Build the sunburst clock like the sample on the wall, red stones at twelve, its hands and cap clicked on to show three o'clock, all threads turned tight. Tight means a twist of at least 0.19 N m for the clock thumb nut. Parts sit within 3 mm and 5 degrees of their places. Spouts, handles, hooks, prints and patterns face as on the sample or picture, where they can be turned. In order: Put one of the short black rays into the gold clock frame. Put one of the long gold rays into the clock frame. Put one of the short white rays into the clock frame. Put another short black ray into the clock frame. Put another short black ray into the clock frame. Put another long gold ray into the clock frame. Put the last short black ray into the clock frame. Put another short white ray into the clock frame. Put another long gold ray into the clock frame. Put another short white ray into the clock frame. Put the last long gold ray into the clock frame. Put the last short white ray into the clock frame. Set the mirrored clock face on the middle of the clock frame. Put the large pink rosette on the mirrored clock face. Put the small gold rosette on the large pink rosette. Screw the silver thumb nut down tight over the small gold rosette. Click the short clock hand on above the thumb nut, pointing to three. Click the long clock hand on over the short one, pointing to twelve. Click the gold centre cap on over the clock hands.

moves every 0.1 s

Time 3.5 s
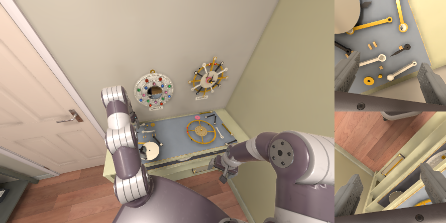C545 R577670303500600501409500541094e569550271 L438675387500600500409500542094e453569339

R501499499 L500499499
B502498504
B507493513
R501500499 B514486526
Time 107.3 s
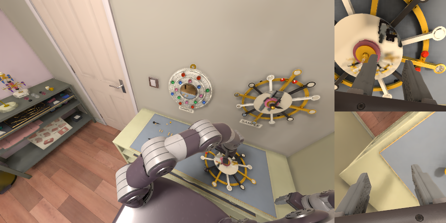C545 R647677262501600501436500577067e610560252 L588678329506600505418502558042e535581303

L439504516498471500500
L439505515498471500500
L439505515498471500500
L438505516498471501500
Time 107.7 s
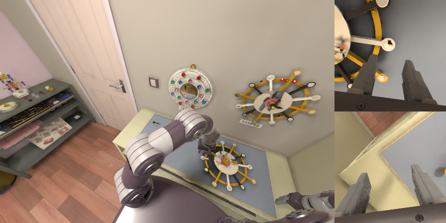C545 R647677262501600501436500577067e610560252 L562681336505600504402504518042e522572308

L438505516498471501500
L439505516498471501500
L439504515498471501500
L439504515499471501500
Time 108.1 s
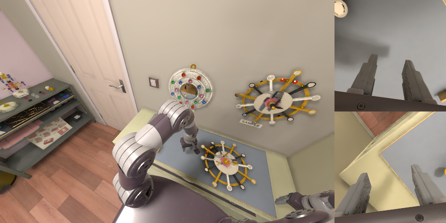C545 R647677262501600501436500577067e611560252 L536683343503600502403504475042e510567314

L439505516499471501500
L439505516499471501500
L438505516499470501500
L438505516499471501500
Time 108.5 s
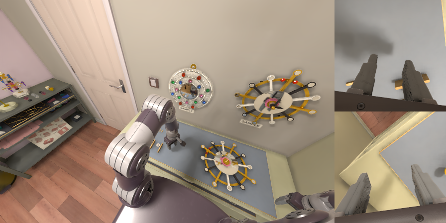C545 R647677262501600501436500577067e611560252 L510685350502600501423503436042e496566320

L439505516499472502500
L445504515499474502500
L452503512500477502500
L463503509500482502500
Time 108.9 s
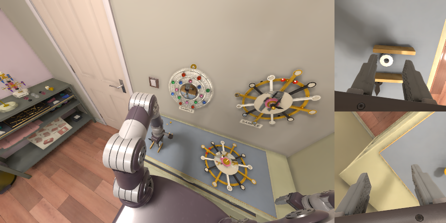C545 R647677262501600501436500577067e611560252 L487687356501600500453500412042e481567326

L474502506500488501500
L486500504501494501500
hold
hold
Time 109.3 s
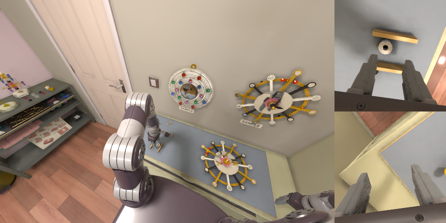C545 R647677262501600500436500577067e611560252 L484687357500600501458501409042e479567327

hold
L500503501500503500500
L501506503500506500500
L502508504500508500500
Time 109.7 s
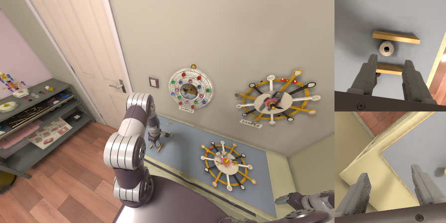C545 R647677262501600500436500577067e611560252 L484689358500600500452500412042e480569328

L503510504500508500500
L503511503500508500500
L502511503500508500500
L501511502500505500500
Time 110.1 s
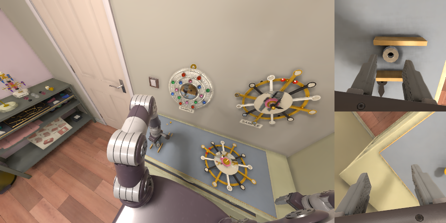C545 R647677262501600500436500577067e611560252 L486694360500600500442500418042e481573331

L500510500
L499509499
L499509499
L499508499
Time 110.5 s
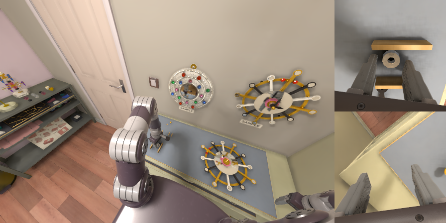C545 R647677262501600500436500577067e611560252 L486699360500600500442500419042e482577333

L499506500
L499503500
hold
hold
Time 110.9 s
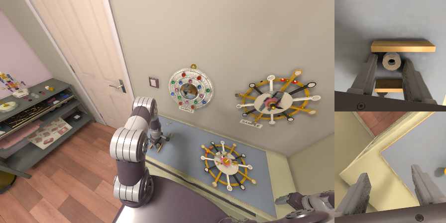C545 R647677262501600500436500577067e611560252 L486700360500600500442500418042e482578334

L500499499500501500460
L500500499500501500460
L499500500500500500474
hold
hold
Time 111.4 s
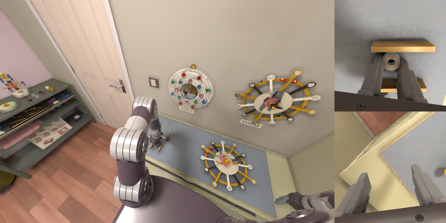C545 R647677262501600500436500577067e611560252 L486700360500600500442500419025e482578334

hold
R494500505501494502463
R489501513503487503500 L499498499
R483502522506478505500 L499491499
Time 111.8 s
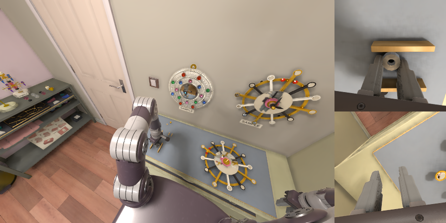C545 R644678266498600503427496568030e611561253 L486699360499600500442500419025e482578334

R476502528509470506500 L501483499
R471503535513463507500 L507474497500498499500
R468504539516459506500 L517470493500496499500
R468504541518458505500 L535477489500492500500
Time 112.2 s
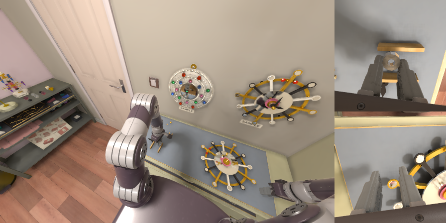C545 R630680284481597518402479508030e610564260 L494688357500600501447500415025e487568327

R468503542520459503500 L551487484500489500500
R468504542522459502500 L558492482500488499500
R468503541524460501500 L559492481499487499500
R470502538524464499500 L559492480499487499500
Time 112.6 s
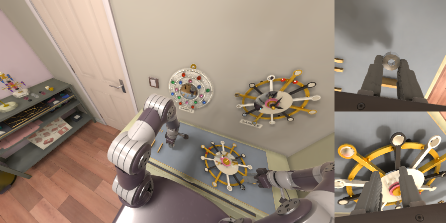C545 R618682300466589530414484452030e609568265 L516685350499600501462500408025e497567322

R473501533522469498500 L560492480499487499500
R479501525518477498500 L559493481500487498500
R485500518513484499500 L560493481500487498500
R492500509507492499500 L560492480500487499500
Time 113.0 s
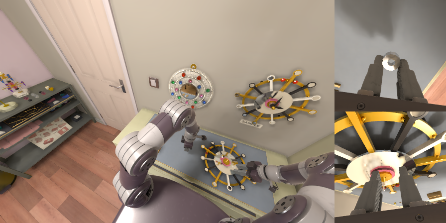C545 R610683310458583537433500425030e607574270 L545681341499600501482501402025e514568313

L560492480499486499500
L560492481499486498500
L559493481500487499500
L553493483500489499500
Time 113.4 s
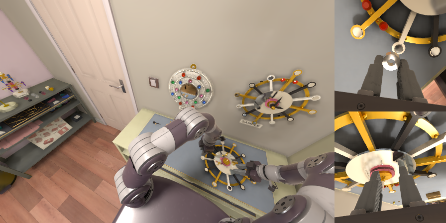C545 R610683310458583538433500426030e607574270 L567679334499600500500500400025e523572309

L546494485500490499500
L535495488500492499500
L524497492500494499500
L512498496
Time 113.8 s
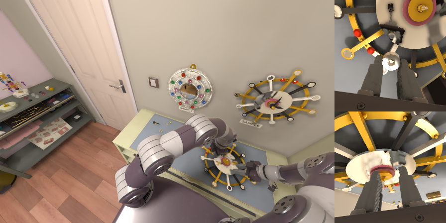C545 R610683310458583538433500426030e607574270 L581677330500600500510500401025e531577306

hold
hold
hold
B500496500
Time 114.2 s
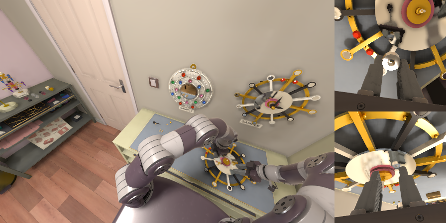C545 R610683310458583538433500426030e608574270 L582677329500600500510500401025e532577305

B500484500
R500499499 B499469500
B499460500
R504500497501500501500 B499461500
